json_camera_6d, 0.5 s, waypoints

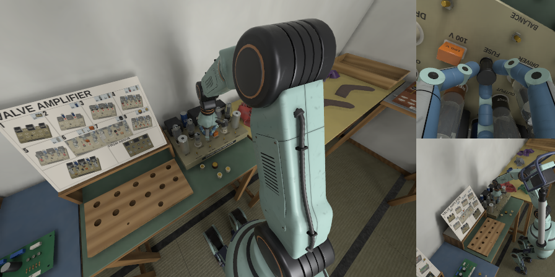R -2 -21 718, 0 65 76, -89 36 -30, 20, tips 0 -17 146, 17 9 147, -16 9 147. Base. Camera 629, 0 -64 -77
{"arm": {"position": [-0.002, -0.021, 0.718], "rotation": [0.464, 0.676, -0.573, -0.886, 0.355, -0.299], "gripper": 0.020, "thumb": [0.000, -0.017, 0.146], "index": [0.017, 0.009, 0.147], "middle": [-0.016, 0.009, 0.147]}, "base": [0.000, 0.000, 0.000]}

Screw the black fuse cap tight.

{"arm": {"position": [-0.002, -0.022, 0.717], "rotation": [0.083, 0.761, -0.644, -0.997, 0.063, -0.054], "gripper": 0.005, "thumb": [0.000, -0.010, 0.142], "index": [0.004, 0.003, 0.140], "middle": [-0.005, 0.002, 0.141]}, "base": [0.000, 0.000, 0.000]}
